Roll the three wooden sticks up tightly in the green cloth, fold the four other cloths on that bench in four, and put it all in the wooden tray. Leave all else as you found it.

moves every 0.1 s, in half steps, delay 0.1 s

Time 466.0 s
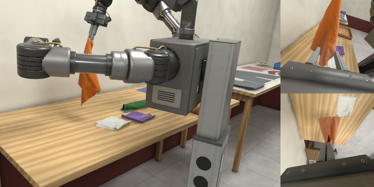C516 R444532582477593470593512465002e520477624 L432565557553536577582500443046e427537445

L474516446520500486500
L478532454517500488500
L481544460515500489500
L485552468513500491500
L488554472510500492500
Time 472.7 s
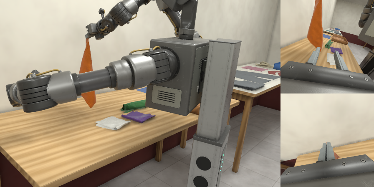C516 R436530600436540565571500570002e521466579 L423587538556507582582500443046e434559432

hold
hold
hold
hold
hold
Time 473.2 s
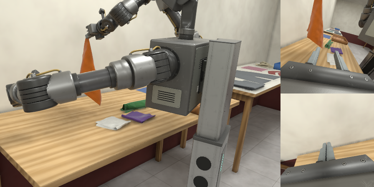C516 R436530600436540565571500570002e522466580 L423587538556507582582500443046e434559432

hold
R500500500
hold
hold
hold
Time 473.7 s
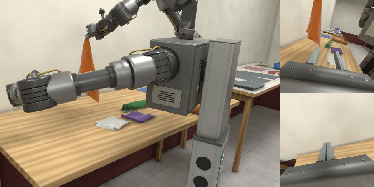C516 R436530600436540565571500570002e521466579 L423587538556507582582500443046e434559432

hold
hold
hold
hold
hold
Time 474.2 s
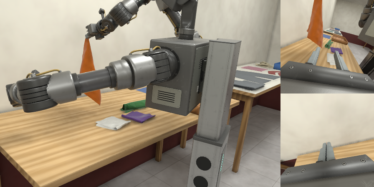C516 R436530600436540565571500570002e521466579 L423587538556507582582500443046e434559432

hold
hold
hold
hold
hold
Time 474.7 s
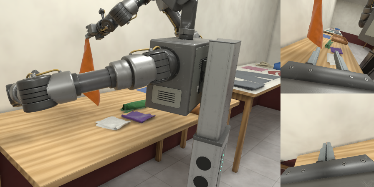C516 R436530600436540565571500570002e521466579 L423587538556507582582500443046e434559432

hold
hold
hold
hold
hold
